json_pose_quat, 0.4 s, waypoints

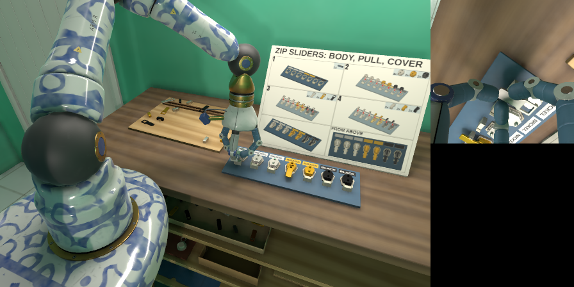R 398 -165 44, -14 -2 -99, 99 7 -14, 13, tips 0 -13 132, 15 8 133, -12 6 133. Base. Camera -166 -344 496, 76 33 -57, 39 -92 -2
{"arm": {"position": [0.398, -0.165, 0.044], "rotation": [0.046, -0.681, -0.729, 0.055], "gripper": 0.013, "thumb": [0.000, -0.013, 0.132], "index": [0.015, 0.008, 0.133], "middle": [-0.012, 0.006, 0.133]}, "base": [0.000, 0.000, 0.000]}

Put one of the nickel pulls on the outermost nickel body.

{"arm": {"position": [0.399, -0.164, 0.037], "rotation": [0.068, -0.686, -0.723, 0.046], "gripper": 0.000, "thumb": [0.000, -0.014, 0.132], "index": [0.011, 0.007, 0.131], "middle": [-0.008, 0.005, 0.131]}}
